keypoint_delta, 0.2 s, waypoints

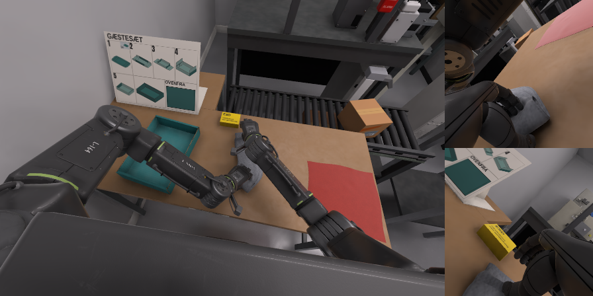R 88 625 453, -4 91 41, -9 -41 91, 37, tips 13 15 104, 17 64 105, 3 64 105, -11 64 102, -23 65 91. L 77 654 243, 13 98 14, -67 20 -72, 39, tips 12 -13 104, 18 -65 105, 3 -65 105, -11 -66 102, -23 -67 92. Base. Head 8 59. Camera 1472, 0 86 52, 100 0 0

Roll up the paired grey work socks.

R500499500500497509500498500t500500500i500500500r500500500l500500500 L500500500503500503497501497t500500500i500501500m499500499r500500500l500500500 B500500500
